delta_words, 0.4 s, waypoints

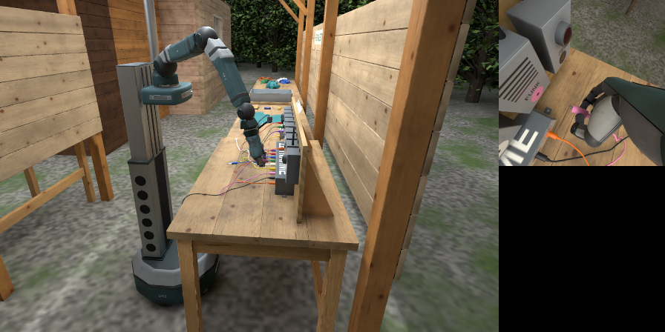R 69 491 1183, 40 83 40, -13 48 -87, 2, tips 18 34 106, 19 57 107, 6 45 63. Base. Camera 1509, 0 39 92, 100 -1 0

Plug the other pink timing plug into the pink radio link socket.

R right 35 down 12 near 2 tipaway 0 close 2t502510495i502490494m500500500 B500500500
